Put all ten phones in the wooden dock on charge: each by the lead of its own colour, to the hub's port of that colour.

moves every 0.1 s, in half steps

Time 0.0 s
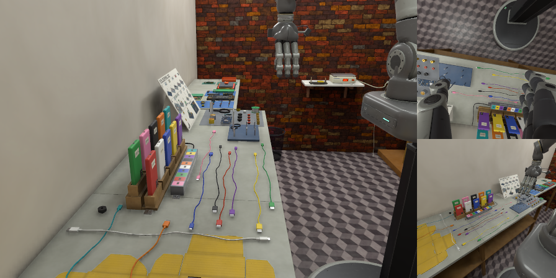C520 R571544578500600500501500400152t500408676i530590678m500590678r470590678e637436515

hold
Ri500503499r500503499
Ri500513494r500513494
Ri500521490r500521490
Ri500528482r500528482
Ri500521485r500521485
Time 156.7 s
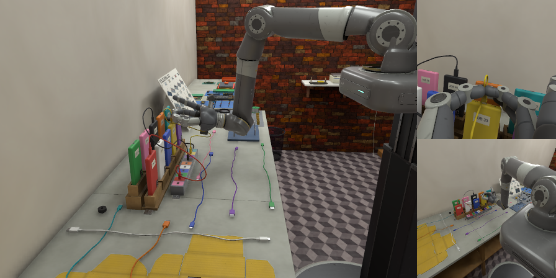C520 R462583551403482487489492599000t500485658i530626656m500505661r470526677e544500538

Rr500491498
Rr500496499
R503504501498500496500r500501501
R503500501497500493500
R503496501498500490500
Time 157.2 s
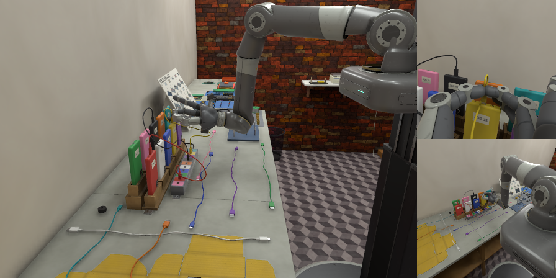C520 R462582551402485488489493599000t500485658i530626656m500505661r470525678e543498537

R503494501502500488500
R503494501503500488500r500505500
R502494499504500489500
R502496499503500492500r500504500
R500496500500500496500r500501500
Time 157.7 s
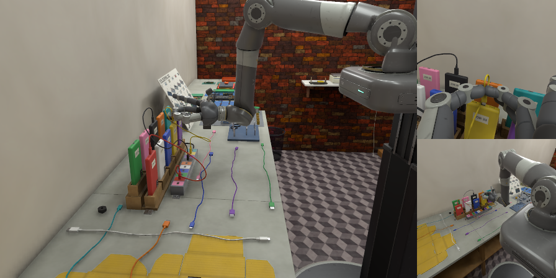C520 R463581551401494487488492599000t500485658i530626656m500505661r470529678e542491533

hold
hold
hold
R500500500
hold
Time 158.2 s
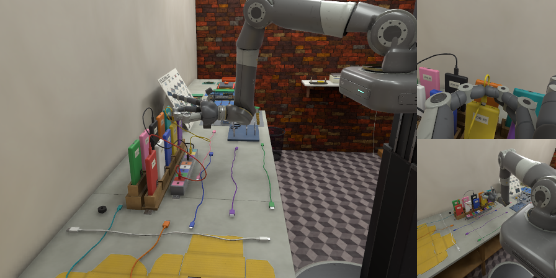C520 R462581551401495487488492599000t500485658i530626656m500505661r470529678e542491532

hold
R499500498
hold
hold
hold
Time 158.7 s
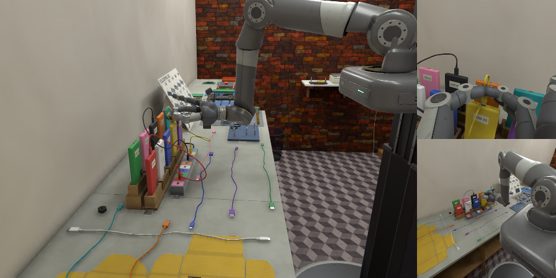C520 R462581551401495487488492599000t500485658i530626656m500505661r470529678e542491532

hold
hold
R499502498500494500500
R496504495500490500500
R496502491
R497500488
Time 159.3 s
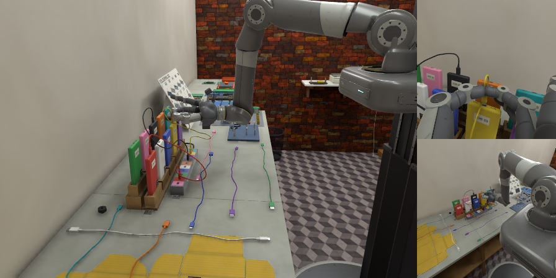C520 R462582550402495483483492598000t500485658i530626656m500505661r470529678e542492533

R498500486e492502486
R500500489e492502486
Re499500498
R502500504
R501500508
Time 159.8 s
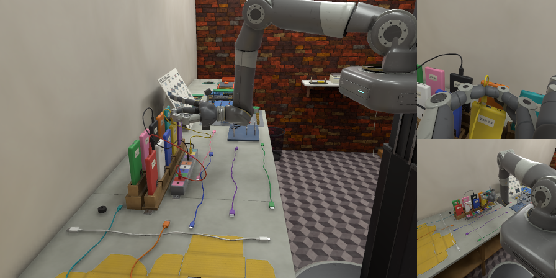C520 R462582548402495483484492598000t500485658i530626656m500505661r470529678e541492531

R502500510
R502500510
R502498510
hold
hold
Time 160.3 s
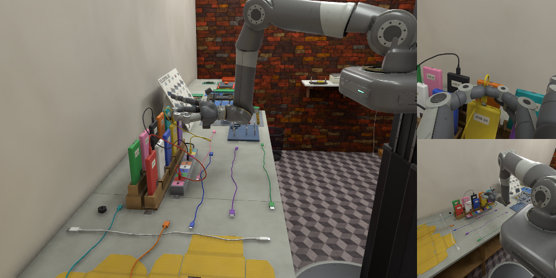C520 R462581550402495483483492598000t500485658i530626656m500505661r470529678e542492532

hold
R500500500
hold
R500502500500498500500
R496504502498496501500
R496508502496494500500
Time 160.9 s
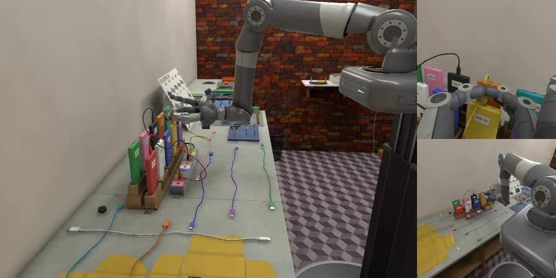C520 R461582550402494481481493598000t500485658i530626656m500505661r470529678e542493533

R498510501
R501514502r500499500
R501518502
R501522502r500499500
R501524502
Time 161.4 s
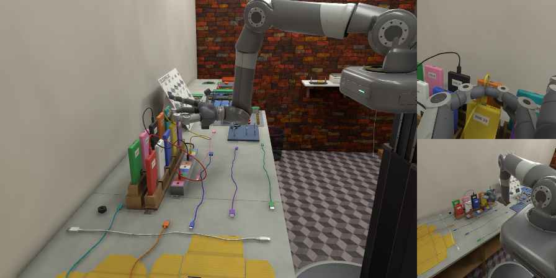C520 R461582550402494480480491598000t500485658i530626656m500505661r470528678e542494533

R498502501497500499500
R501502502496500500500
Rr500501500
hold
Rr500502500
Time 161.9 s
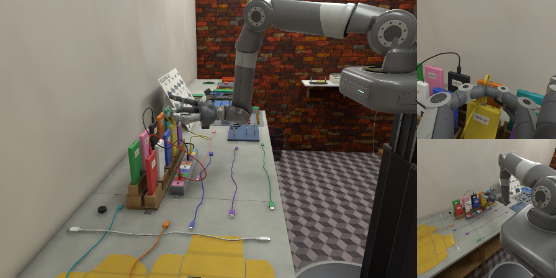C520 R461582550402495480480491598000t500485658i530626656m500505661r470528678e542493533

Rr500503500
hold
R502506499500506500500r500503501
R501508497504510498500
R499510498506508499500
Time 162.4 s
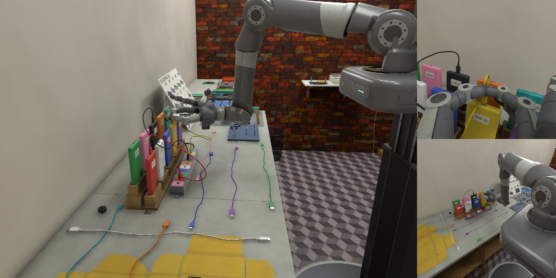C520 R461582550401495484484489598000t500485658i530626656m500505661r470530679e541492532

R500514500506502499500r500498499
R501516502504500498500
R503520501504502498500
R503524501
R502526504
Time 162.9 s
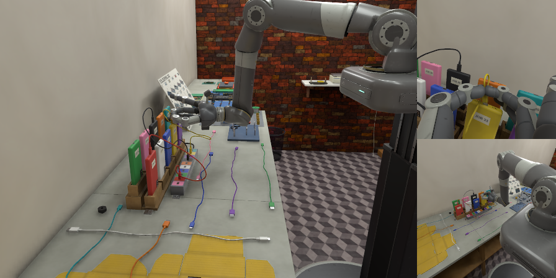C520 R461583549401495484485484598000t500485658i530626656m500505661r470528678e541493531

R502530506
R502534506
R496504502500500500500
R494498502r500501501
hold
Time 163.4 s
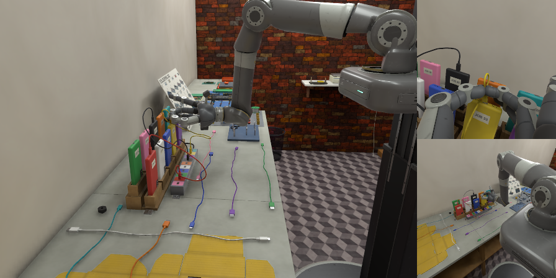C520 R460583549401496483484484597000t500486658i530626656m500505661r470528678e541493531

Rr500502501
hold
hold
hold
R503502501500504500500
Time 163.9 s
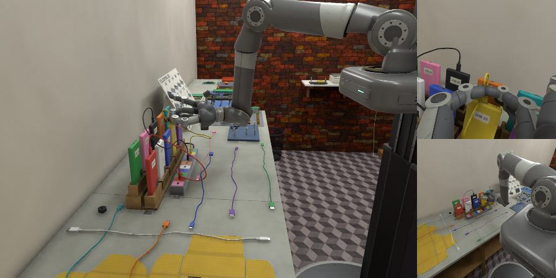C520 R460583549401495484485484598000t500486658i530626656m500505661r470529679e541493531

R505504502502510499500
R507504506504514498500r500499500
R505506507504510500500r500499499
R503510507503506501500
R504514509502504499500
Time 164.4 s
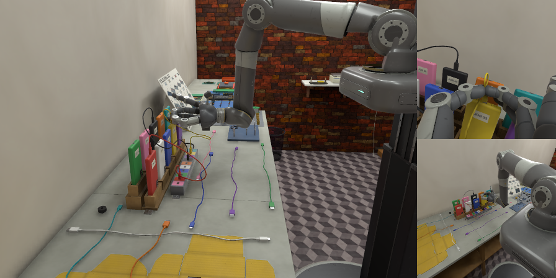C520 R461583550400495491492481598000t500486658i530626656m500505661r470528678e541492530

R504518509
R503522507
R504526509
R505530511501502497500e495524498
R496502502500500500500
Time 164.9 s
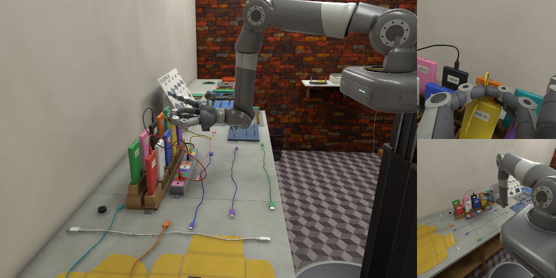C520 R461584550401495491492480598000t500486658i530626656m500506662r470528678e540493530

R496502502r500500501
hold
hold
Rr500500501
R498504501
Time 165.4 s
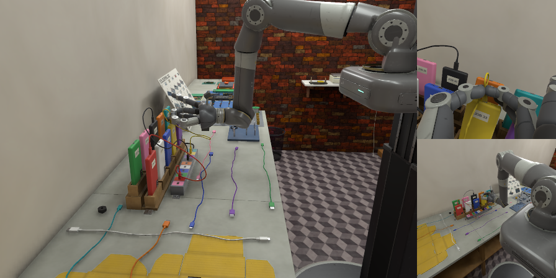C520 R461583550401495491492481598000t500486658i530626656m500506661r470529679e540493530

Rt500501500i500499501m500504498r500540504
R501504502t500495500m500513498r500612459
R501502502t500494500m500515498r500599467
Rt500493500m500513499r500563469
R498498527t500497499r500551466
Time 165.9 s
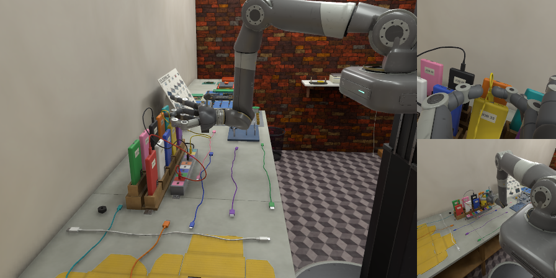C520 R460584545401495488489482598017t500480658i530625657m500521659r470587681e540493529

Rr500551463
R501498537t500501500m500499500r500553459
Rm500497501r500554458
Rm500496501r500559451
Rm500495501r500562446
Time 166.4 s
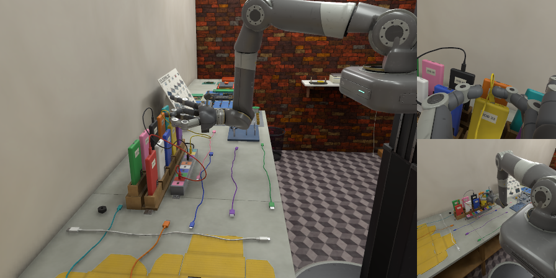C520 R461584545401495487488483598016t500481658i530625657m500520660r470588680e540493529

Rm500495500r500563442
Rm500495500r500565438
R500500539m500495499r500564438
R500498541m500494499
Rm500494498
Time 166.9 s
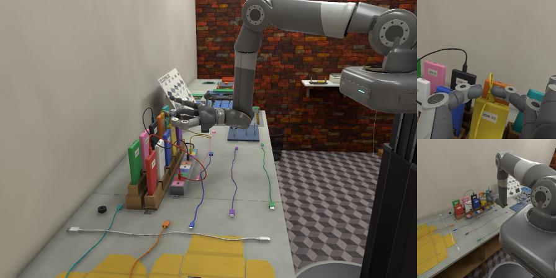C520 R461584544401495486487484598014t500481658i530625657m500518661r470591678e540493529

R502494545m500494498
R503490547
R503486547m500495498
R505482548
Rm500496498
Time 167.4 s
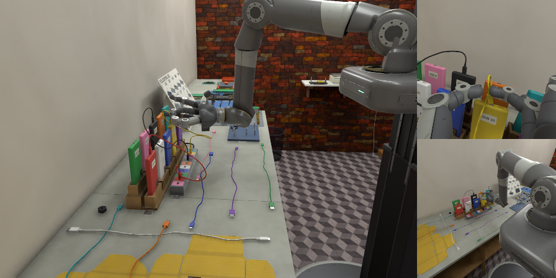C520 R461582545401496486487486598010t500481658i530625657m500514660r470600674e540491530

R503488547m500498498
Rm500502500r500511487
R497498493m500503501r500494507
R495500489r500491510
R499500498m500502501r500490511
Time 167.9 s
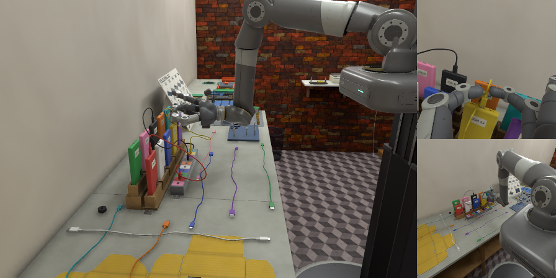C520 R461581550401495491492481598011t500481658i530625657m500515660r470629652e541490530

R501500502498502496500
R501498497498504490500
R500498496495506485500m500501500r500498501
R500500496492510477500
R500498496491514469500
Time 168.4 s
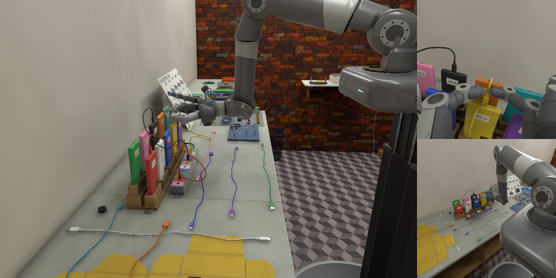C520 R461581550400509497496487599012t500481658i530625657m500517660r470624657e540483524

R499498494490514467500
R500500496490514467500r500501500
R499502498492516466500
R497502499492514466500e505448430
R497504499490514467500
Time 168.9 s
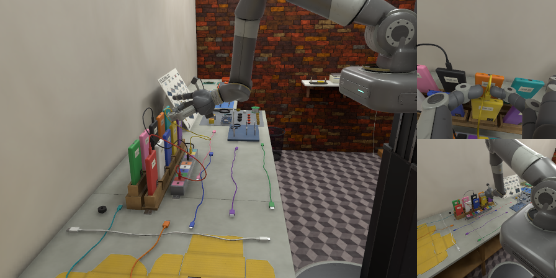C520 R461583549408539507506496600012t500481658i530625657m500517660r470625657e540467507

R498504501492514471500
R501502502494510476500
R500502500495506485500
hold
hold
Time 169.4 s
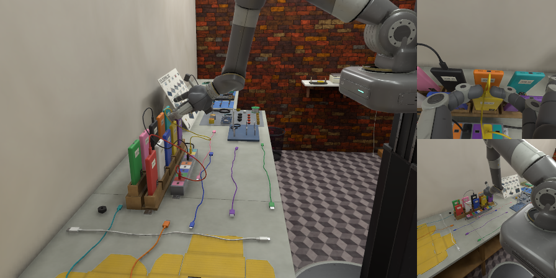C520 R461583549416553511512499599012t500481658i530625657m500517660r470625657e542460500

hold
Rt500505500m500495500
hold
Rt500505500
Rt500504500m500495500
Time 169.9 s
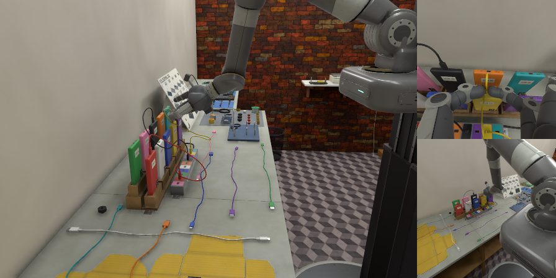C520 R461583549416553511512499599003t500486658i530625657m500512660r470625657e542460500

Rt500504500m500495500
Rt500504500
Rt500504500m500501500
Rt500501498m500496498
Rt500503497i500498502m500493496r500498502
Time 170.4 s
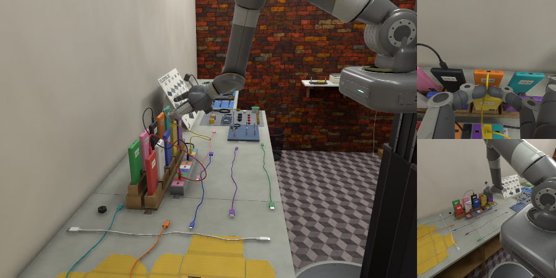C520 R461583549416553511512499599000t500488658i530625657m500511661r470625657e542460500

Ri500496503r500497503
Rt500503498r500496503
Ri500497503r500497503
Ri500493505m500493497r500497503
Rt500504497i500492506m500492496r500493506
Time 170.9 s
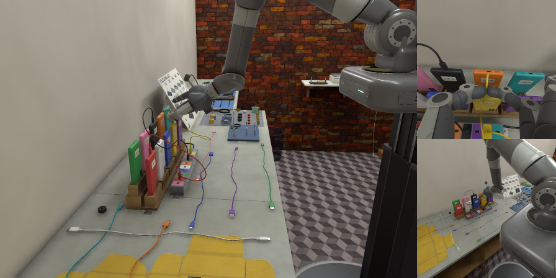C520 R461583549416553511512499599000t500488658i530618663m500510660r470621661e542460500

R501504502i500492506m500491496r500493505
R501510502t500505497i500492505m500491495r500494505
R502514504i500492505m500490495r500497502
R502516504t500506497i500492505
R503518503i500493504m500489494
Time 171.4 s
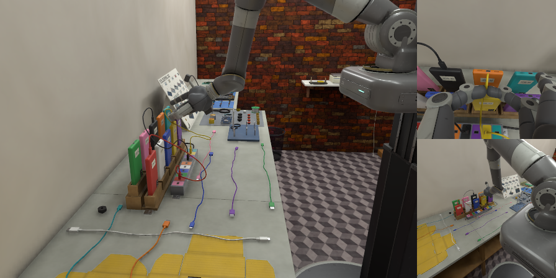C520 R461584550415552511512499599000t500488657i530606670m500509660r470610669e542461501

R504524505t500507497i500496503
R502528506t500507496i500499501m500488493r500504497
R499502498499500498500m500487493
Rt500508497i500501499
Rt500508496m500486492
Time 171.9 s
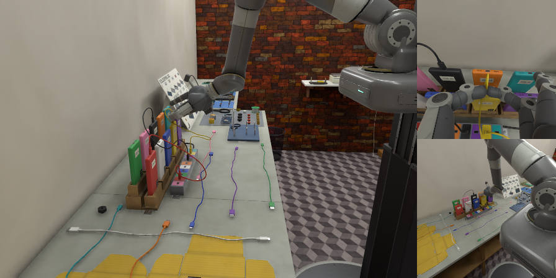C520 R461584550416552511512499599000t500488657i530604672m500509659r470609669e542461501

Rm500485492
Rt500509495i500499500m500484491
hold
R500500500i500498501m500483490r500503498
Rt500510494i500498502m500482489r500502498
hold
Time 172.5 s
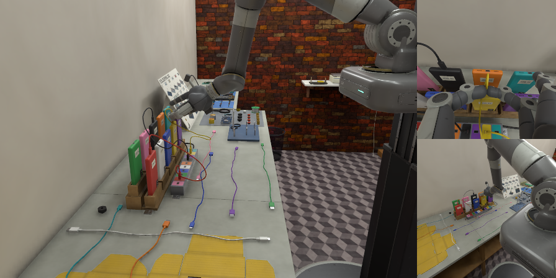C520 R461584550416552511512499599000t500489657i530603672m500509660r470610668e542461501

Rt500511493i500497502m500481488r500500499
R500500500i500496502r500495503
Rt500512493i500497501m500480487r500492505
Rt500512492i500497501m500479486r500492505
Rt500513492i500497501r500493504
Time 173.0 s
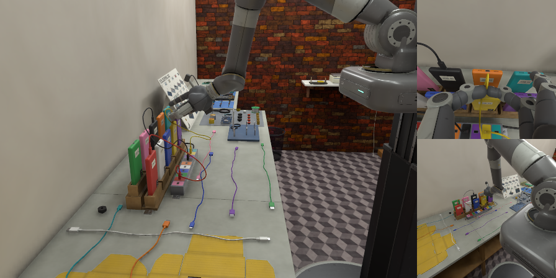C520 R461584550416552511512499599000t500489657i530598675m500509660r470604672e542461501

Ri500497501
R498502496t500509494i500504498m500483489r500499500
R498502494t500501498i500517491m500495496r500506497
R499502494499500498500t500494501i500519489m500505500r500517488
Rt500492501i500520487m500508500r500514490
Rt500492501i500514489m500509501r500515488
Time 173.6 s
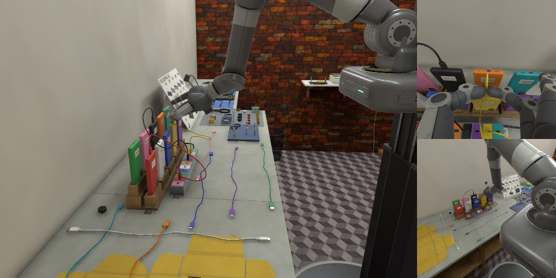C520 R461584549416553511513499599004t500485657i530615665m500513659r470616664e542460501

Ri500510492m500507501
Rt500498500
Ri500504496
R501500502i500502498m500500501
R503498501m500498500
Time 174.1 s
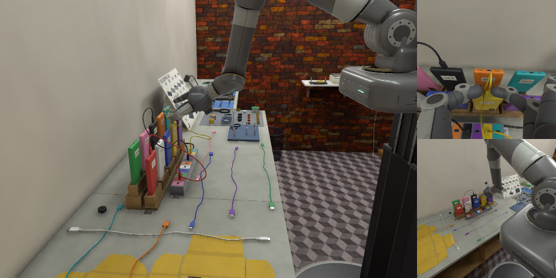C520 R461584549416553511512499599016t500480658i530623659m500519660r470625657e542461501

R511494500i500503497
R521492498
R538488497502498499500
R556482498502494499500
R577478506506488498500e523468512
